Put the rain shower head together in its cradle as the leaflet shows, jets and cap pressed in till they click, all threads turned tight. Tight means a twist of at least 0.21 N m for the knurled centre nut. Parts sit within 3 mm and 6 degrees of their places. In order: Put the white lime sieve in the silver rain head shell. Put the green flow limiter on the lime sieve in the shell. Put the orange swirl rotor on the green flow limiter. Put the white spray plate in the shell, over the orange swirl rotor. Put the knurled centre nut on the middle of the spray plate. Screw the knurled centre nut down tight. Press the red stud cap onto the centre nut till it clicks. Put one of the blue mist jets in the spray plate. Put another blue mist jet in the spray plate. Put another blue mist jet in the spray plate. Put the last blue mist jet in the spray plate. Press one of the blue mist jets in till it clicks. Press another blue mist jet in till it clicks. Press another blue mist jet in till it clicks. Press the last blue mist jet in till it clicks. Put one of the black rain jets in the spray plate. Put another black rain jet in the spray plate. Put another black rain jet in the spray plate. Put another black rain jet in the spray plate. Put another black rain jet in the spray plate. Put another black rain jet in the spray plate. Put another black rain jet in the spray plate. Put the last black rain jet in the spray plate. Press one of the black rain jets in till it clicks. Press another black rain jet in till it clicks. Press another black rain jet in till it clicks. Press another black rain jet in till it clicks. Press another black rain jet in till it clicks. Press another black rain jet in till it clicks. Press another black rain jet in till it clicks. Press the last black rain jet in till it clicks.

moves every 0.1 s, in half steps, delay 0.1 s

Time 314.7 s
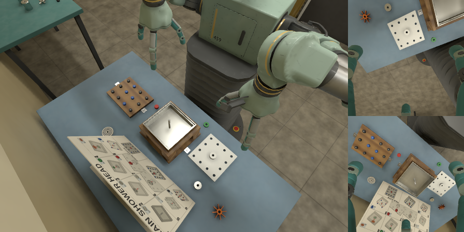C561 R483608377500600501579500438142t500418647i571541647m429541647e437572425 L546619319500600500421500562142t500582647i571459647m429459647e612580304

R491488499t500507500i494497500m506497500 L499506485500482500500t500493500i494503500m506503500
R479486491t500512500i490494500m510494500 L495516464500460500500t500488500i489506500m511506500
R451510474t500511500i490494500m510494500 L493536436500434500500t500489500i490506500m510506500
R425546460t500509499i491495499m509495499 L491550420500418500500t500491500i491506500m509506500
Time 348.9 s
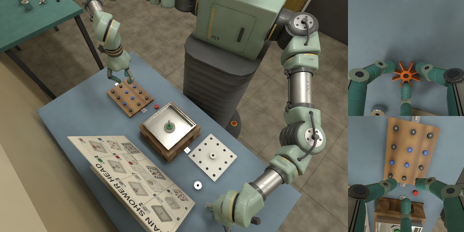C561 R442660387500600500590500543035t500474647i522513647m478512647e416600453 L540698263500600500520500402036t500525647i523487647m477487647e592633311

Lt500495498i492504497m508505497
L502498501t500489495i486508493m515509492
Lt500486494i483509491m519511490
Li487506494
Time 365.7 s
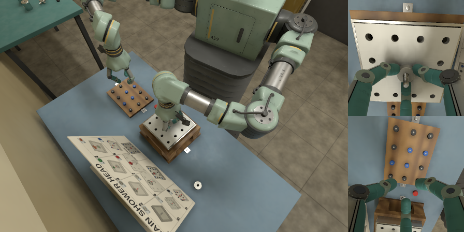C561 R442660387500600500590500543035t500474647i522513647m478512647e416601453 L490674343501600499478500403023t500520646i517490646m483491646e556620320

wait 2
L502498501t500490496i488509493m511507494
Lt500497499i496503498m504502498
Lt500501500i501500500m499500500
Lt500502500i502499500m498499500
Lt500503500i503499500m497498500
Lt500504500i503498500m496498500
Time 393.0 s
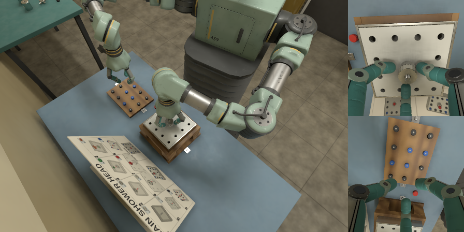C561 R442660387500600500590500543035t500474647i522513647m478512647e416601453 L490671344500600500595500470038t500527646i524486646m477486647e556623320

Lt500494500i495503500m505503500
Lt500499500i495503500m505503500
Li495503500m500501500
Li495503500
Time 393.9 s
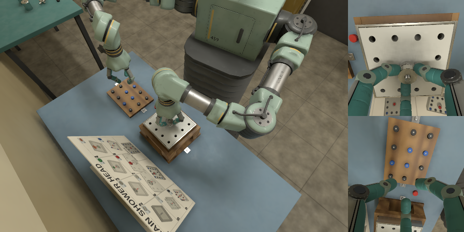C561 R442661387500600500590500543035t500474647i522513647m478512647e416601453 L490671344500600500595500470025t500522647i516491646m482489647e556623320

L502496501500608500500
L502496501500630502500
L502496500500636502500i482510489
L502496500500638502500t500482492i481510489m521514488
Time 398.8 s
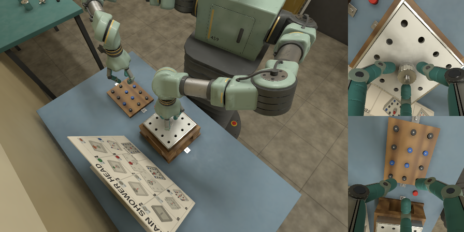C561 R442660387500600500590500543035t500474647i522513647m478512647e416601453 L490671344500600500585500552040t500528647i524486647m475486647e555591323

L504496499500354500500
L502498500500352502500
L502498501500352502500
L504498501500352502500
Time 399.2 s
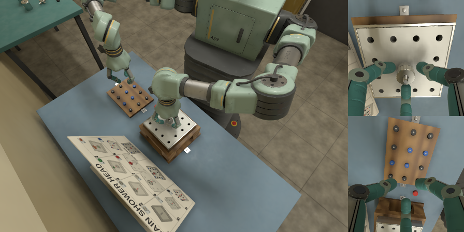C561 R442660387500600500590500543035t500474647i522513647m478512647e416601453 L490671344500600500519500598040t500528647i524486647m475486647e555594322

L502496501500352500500e503530493
L504498501500352500500
L502498501500354500500
L502498501500354500500
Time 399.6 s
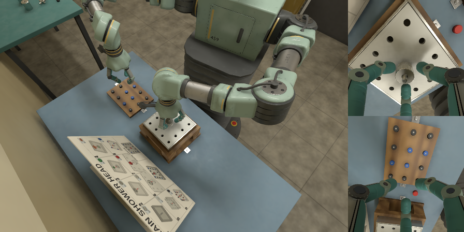C561 R442660387500600500590500543035t500474647i522513647m478512647e416601453 L490671344500600500438500578040t500528647i524486647m475486647e556598320

L502498501500354500500
L502498501500352500500
L504498501500352500500
L502496501500352500500
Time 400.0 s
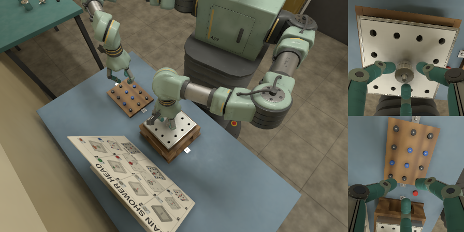C561 R442660387500600500590500543035t500474647i522513647m478512647e416601453 L490671344500600500400500504040t500528647i524486647m475486647e556602320

L504498501500352500500
L502498501500352500500
L504498499500352500500e500540498
L502498501500354500500
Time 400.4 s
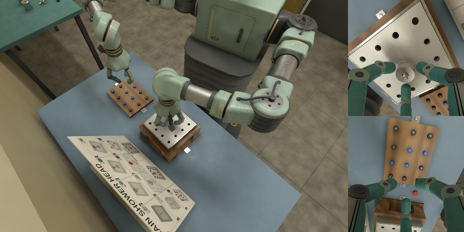C561 R442660387500600500590500543035t500474647i522513647m478512647e416601453 L490671344500600500424500435040t500528647i524486647m475486647e557607319

L502498501500354500500
L502498501500354500500
L502498501500352500500
L504498501500352500500
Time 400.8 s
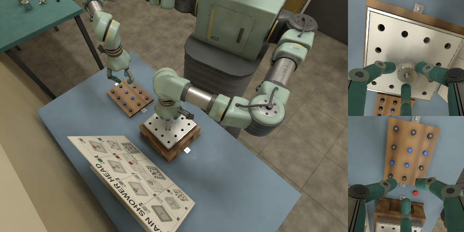C561 R442660387500600500590500543035t500474647i522513647m478512647e416601453 L490671344500600500510500400040t500528647i524486647m475486647e557613319

L504496501500352500500
L504498501500360500500
L502496501500400500500e492536508
L502498501
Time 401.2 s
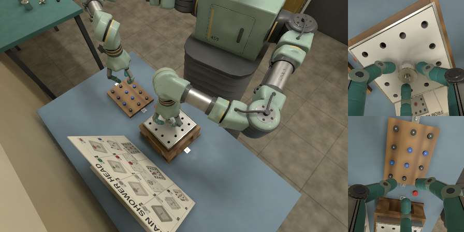C561 R442661387500600500590500543035t500474647i522513647m478512647e416601453 L491671343500600500582500442040t500528647i524486647m475486647e557619319

hold
hold
hold
Lt500495500i496503500m505503500
hold
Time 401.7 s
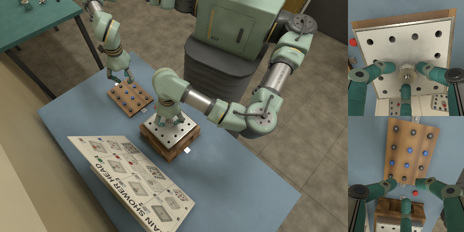C561 R442660387500600500590500543035t500474647i522513647m478512647e416601453 L490671344500600500593500463040t500528647i524486647m475486647e556623320

Lt500495500i496503500
Lt500499500i496502500m505503500
Li496502500m505503500
Li496502500m501500500
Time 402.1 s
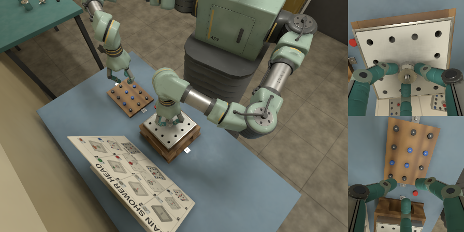C561 R442660387500600500590500543035t500474647i522513647m478512647e416601453 L491671344500600500593500462030t500524647i520489647m480488647e556622320

Li496503500
Lt500495498i496502498m507504497
Lt500487495i487507493m517510492
Lt500483493i482511489m522513488
L502498501500524500500
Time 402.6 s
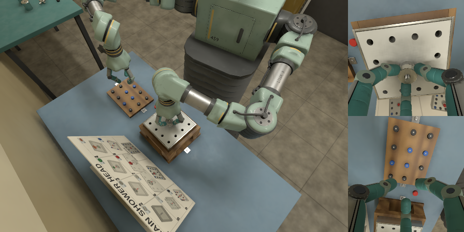C561 R442661387500600500590500543035t500474647i522513647m478512647e416601453 L490671344500600500593500462026t500523647i516491646m482489647e556622320

L502498501500570500500
L502496501500614500500i483509490
L502496501500638500500
L502496500500646500500
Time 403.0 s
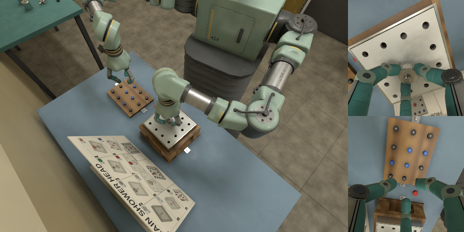C561 R442660387500600500590500543035t500474647i522513647m478512647e416601453 L491671344500600500577500436025t500523647i516492646m483489647e556620320

L502498500500648500500t500482492i480510488m521514487
L500498500500648502500t500480491i477511486m524516485
L500496500500648502500t500478489i474513484m526517483
L500496500500648502500i474513483m525517483
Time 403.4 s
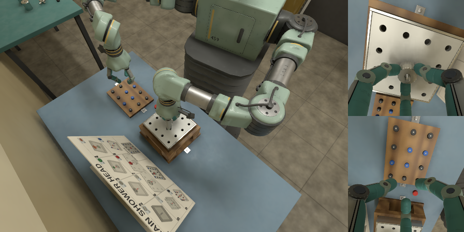C561 R442660387500600500590500543035t500474647i522513647m478512647e416601453 L491671343500600500491500400025t500523647i516491646m484489646e557612319

L499496502500648500500
L499496502500648500500m524518483
L499496502500648500500e493474506
L499496504500648502500
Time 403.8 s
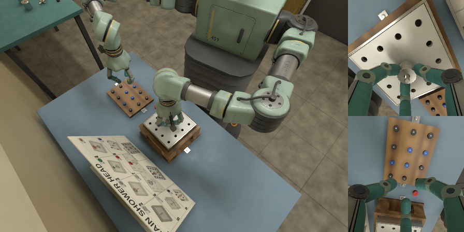C561 R442660387500600500590500543035t500474647i522513647m478512647e416601453 L491671343501600500419500441024t500522646i516491646m484489646e556606319

L497496505500648502500
L499496504500650502500
L499496506500650500500
L499496506500650500500
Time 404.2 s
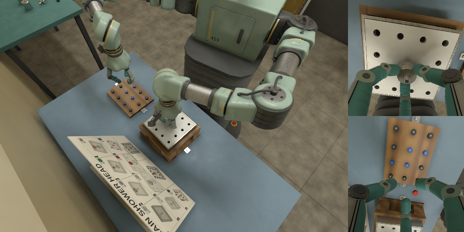C561 R442660387500600500590500543035t500474647i522513647m478512647e416602453 L491671343500600500403500523024t500522646i516491646m484489647e556601320

L500496508500648500500m524520483
L500496508502648500500
L502496508502648500500
L502496508502648500500
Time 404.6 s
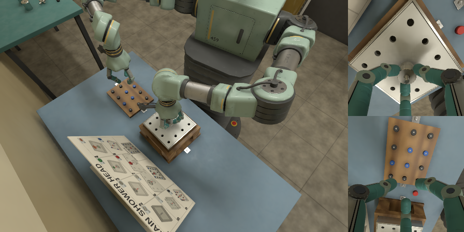C561 R442661387500600500590500543035t500474647i522513647m478512647e416601453 L491671343500600499454501589024t500521646i516490646m483489647e556597321

L502496508500648502500
L504496507500648500500
L504498507500648500500
L503498505502650500500e495496503
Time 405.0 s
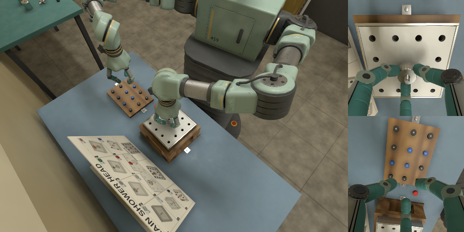C561 R442661387500600500590500543035t500474647i522513647m478512647e416601453 L490671343500600499527501596024t500521646i515490646m482489647e555593322

L505496505502650500500
L505496505502624500500
L505496503500576500500
hold
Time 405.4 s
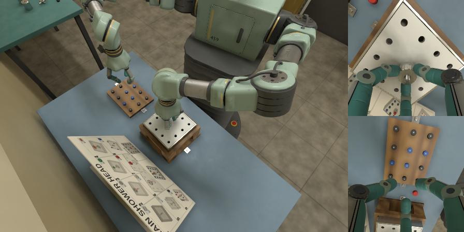C561 R442660388500600500590500543035t500474647i522513647m478512647e416601453 L490671343500600500592500538024t500522646i515490646m482489647e555591323

hold
Lt500485494i482510490m519516488
Lt500484493i480511488m521517486
Lt500487494i484509491m517514490
Lt500495498i494503497m506505497
Lt500500499i500499500m500499500
Lt500502500i502499500m499499500
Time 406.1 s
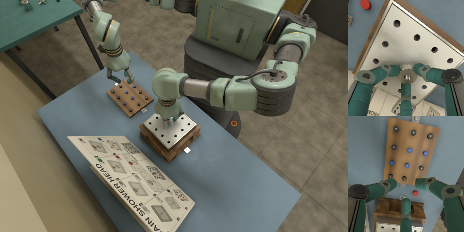C561 R442661387500600500590500543035t500474647i522513647m478512647e416601453 L490671343500600500595500531026t500523646i516490646m481489647e555591323

Lt500503500i502499500m498499500
Lt500504500i503499500m497499500
Lt500504500i507497500m495498499
Lt500502500
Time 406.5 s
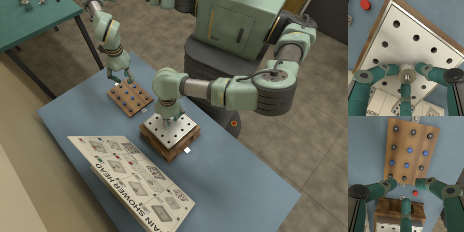C561 R442660387500600500590500543035t500474647i522513647m478512647e416601453 L491671343500600500595500531033t500527646i518488646m479487647e555591323

Lm498499499
hold
hold
hold
L502498501500494500500
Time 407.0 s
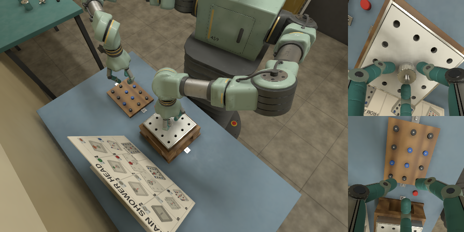C561 R442661387500600500590500543035t500474647i522513647m478512647e416601453 L490671343500600500595500531040t500528646i524486646m476486646e555591323

L502498501500454500500
L502498501500410500500
L502498501500374500500
L502496500500362500500
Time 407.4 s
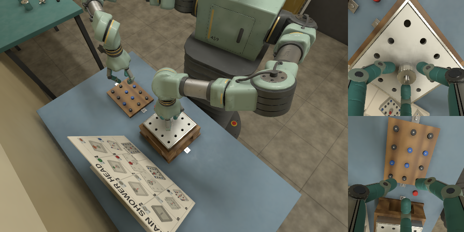C561 R442660387500600500590500543035t500474647i522513647m478512647e416601453 L490671344500600500581500558040t500528646i524486646m476486646e555591323

L502496500500358502500
L502498500500356502500
L502498501500356500500e501528494
L502498500500356500500
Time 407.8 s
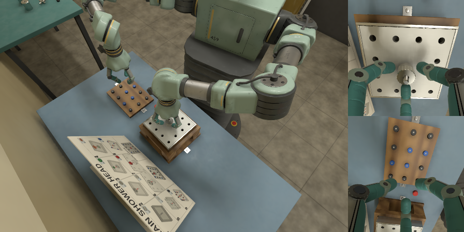C561 R442660387500600500590500543035t500474647i522513647m478512647e416601453 L490671343500600500513500599040t500528646i524486646m476486646e555593322

L502498500500356500500
L502498500500356500500
L502498500500356500500
L504496501500356500500
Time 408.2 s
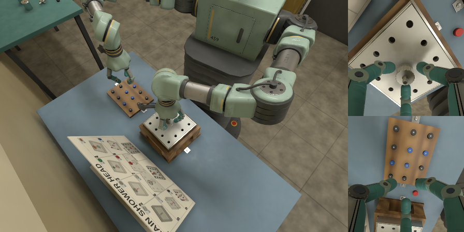C561 R442661387500600500590500543035t500474647i522513647m478512647e416601453 L490671343500600500435500576040t500528646i524486646m476486646e556598321

L504498501500356500500
L504496501498358500500
L504498501500358500500
L504498501500356500500e503534495
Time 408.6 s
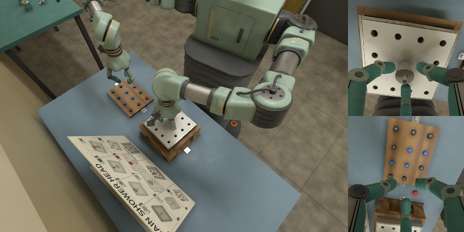C561 R442660387500600500590500543035t500474647i522513647m478512647e416601453 L490671343500600500400500502040t500528646i524486646m476486646e556601320

L504498501500356500500
L504498501500356500500
L504498501500356500500
L504498501500356500500
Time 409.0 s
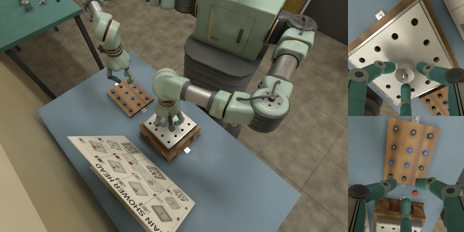C561 R442661387500600500590500543035t500474647i522513647m478512647e416601453 L490671343500600500431500427040t500528646i524486646m476486646e557606319

L502498501500356500500
L502498501500358500500
L502498501500358500500e495542503
L502498501500358500500
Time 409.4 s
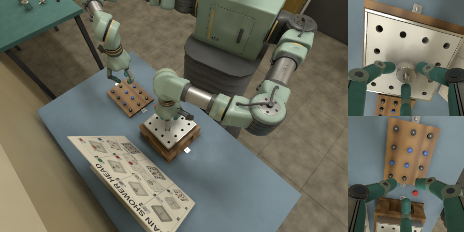C561 R442660387500600500590500543035t500474647i522513647m478512647e416601453 L490671343500600500508500400040t500528646i524486646m476486646e557611319

L502496501500356500500
L502498501500364500500
L502498501500402500500
L502498501
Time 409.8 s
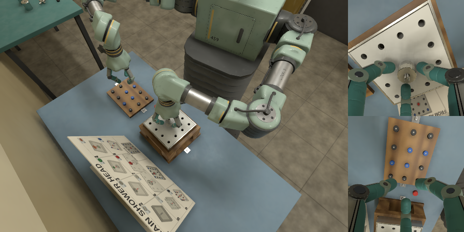C561 R442660387500600500590500543035t500474647i522513647m478512647e416601453 L490671343500600500578500437040t500528646i524486646m476486646e557618319

hold
hold
hold
L504496501500500500500t500496500i497502500m503502500
Li496503500
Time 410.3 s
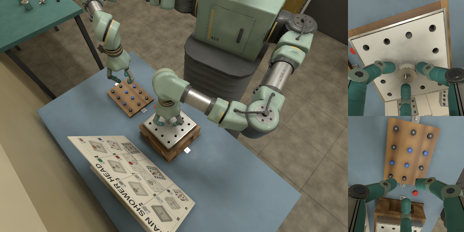C561 R442660387500600500590500543035t500474647i522513647m478512647e416601453 L490671343500600500586500448040t500528646i524486646m476486646e556620319

Lt500496500m504502500
L502498501t500496500i496503500m504502500
Lt500495500i496502500m504502500
Lt500501500i496502500m504503500
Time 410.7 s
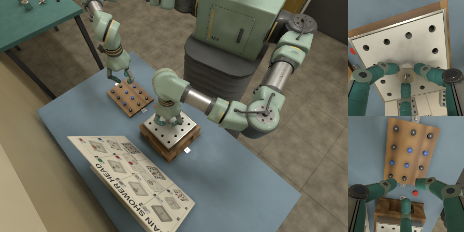C561 R442660387500600500590500543035t500474647i522513647m478512647e416601453 L491671343500600500586500448030t500523647i520489646m480488646e556620319

Lt500499500i499500500m500501500
Lt500491496i490506495m510506495
Lt500482492i481511489m519511489
Lt500476488i475515483m526514483
L502496501500508500500t500478489m525514484
L502496501500548500500m524514485
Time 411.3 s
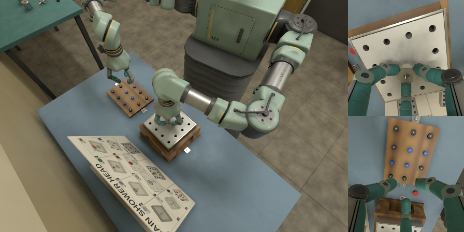C561 R442661387500600500590500543035t500474647i522513647m478512647e416601453 L490671343500600500586500448025t500522646i517490646m482490646e556620320

L502496501500594500500i477515485
L502496501500630502500m524513485
L502496501500642502500
L502496501500646502500
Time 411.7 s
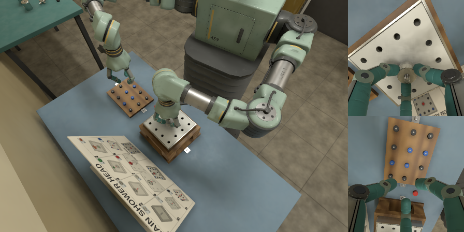C561 R442660387500600500590500543035t500474647i522513647m478512647e416601453 L491671343501600500557500418025t500522646i517490646m483490645e556616319

L502496501500648500500e500472500
L502496501500648500500
L500498502500648500500
L500496502500648502500i477516484
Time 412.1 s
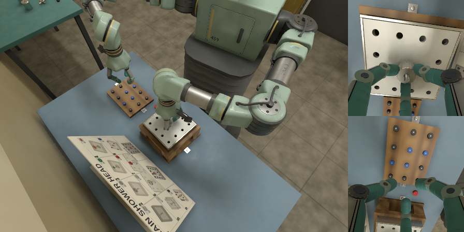C561 R442660387500600500590500543035t500474647i522513647m478512647e416601453 L491671343500600500486500401025t500522646i517490646m483490645e557610319

L500498502500648502500
L500498502500648502500i476517484m522515486
L500498502500648500500
L500496502500648500500
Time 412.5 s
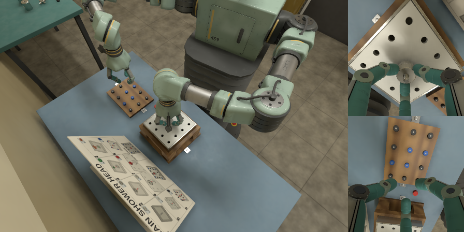C561 R442660387500600500590500543035t500474647i522513647m478512647e416601453 L491671343500600500411500455025t500521646i518490646m484489645e557605319

L500498502500648500500
L499498502500648502500
L499498502500646502500
L499498502500630502500
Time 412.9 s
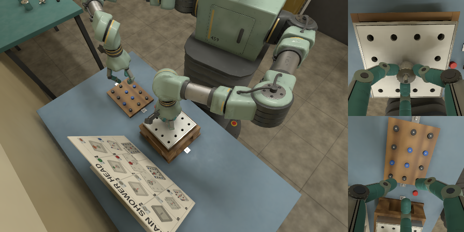C561 R442660387500600500590500543035t500474647i522513647m478512647e416601453 L491671343500600500407500538025t500521646i518489646m484489646e556599320

L501498504500610500500
L501498504500596500500
L501498504500590500500t500480490i477518484m525514484
L501498506500590500500
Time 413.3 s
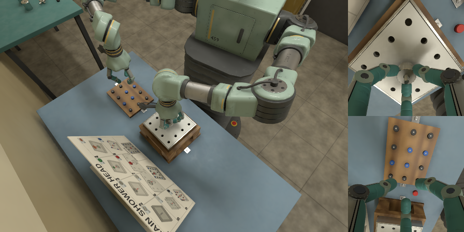C561 R442660387500600500590500543035t500474647i522513647m478512647e416601453 L491671343500600500447500585025t500520646i517489646m481491646e556596321

L503498505500590500500i481520485m528511484
L503498505500590500500m529509484
L505498503500590500500i483523485m531507484
L505498503500588500500e498502500
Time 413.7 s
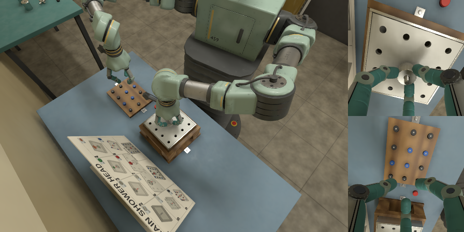C561 R442661387500600500590500543035t500474647i522513647m478512647e416601453 L490671343500600499502501600025t500520646i513487645m478494646e555594322

L505498503500590500500i485524485m532505483
L503498503500590500500
L501498504500586500500i486529485m531500485
L501498504500562500500t499480490i488532484m531497486
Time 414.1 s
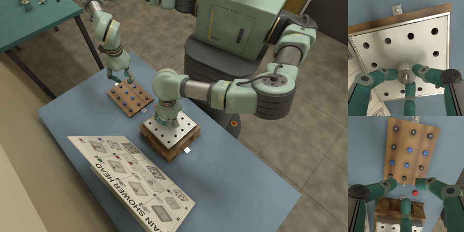C561 R442660387500600500590500543035t500474647i522513647m478512647e416601453 L491672343500600500551500586024t500520646i511483645m480498645e555593322

Lt499480490i490534484m531495486
Lt499480490i491535484m532493486
hold
Lt499480490m532491486
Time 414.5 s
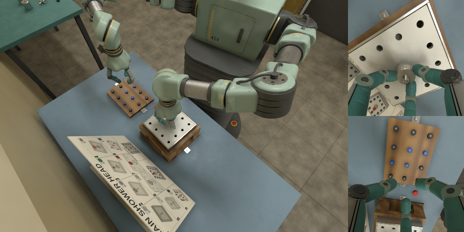C561 R442660387500600500590500543035t500474647i522513647m478512647e416601453 L491672343500600500571500571024t500520646i509482644m480499644e555592322

Lt499480490
Lt499490496i493519494m517499494
Lt500501500i499500500m499502500
Lt500502500i500499500m497501500
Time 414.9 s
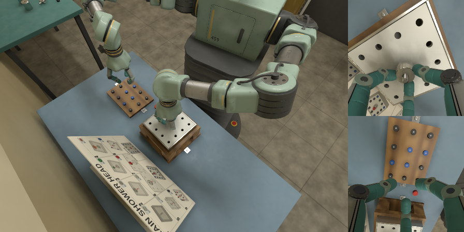C561 R442660387500600500590500543035t500474647i522513647m478512647e416601453 L491672343500600500571500571024t500520646i511482645m482496644e555592322

Lt500502500i502499500m497499500
Lt500503500i504499500m497498500
L502498501t500504500i508500500m498495500
Li509503501m497494501
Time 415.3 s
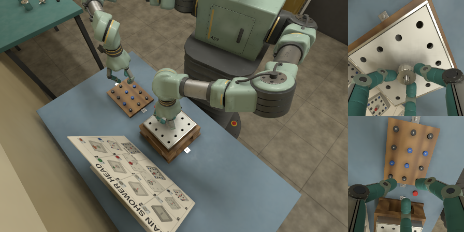C561 R442661388500600500590500543035t500474647i522513647m478512647e416601453 L490672343500600500572500569032t500524646i512480645m476497645e555592322

Li509504502m498493501
Lt500501500i506504501m501491501
Li504503501m502494501
R508494500498498500500
